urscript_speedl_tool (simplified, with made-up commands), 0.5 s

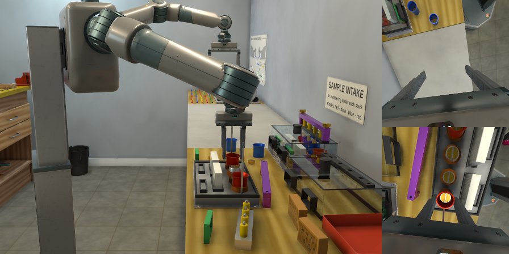R 157 405 1303, 1 100 1, -100 1 0, 53. L 168 156 1890, 0 100 0, -100 0 6, 128. Base. Camera 483, 0 22 98, 100 0 0

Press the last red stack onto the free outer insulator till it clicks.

right: speedl(in_tool([0.000, 0.000, -0.005, 0.00, 0.00, 0.00]), a=5)
right: rq_move(124)
left: speedl(in_tool([0.000, 0.000, 0.000, 0.00, 0.00, 0.00]), a=5)
left: rq_move(0)
set_base([0.000, 0.000, 0.000])
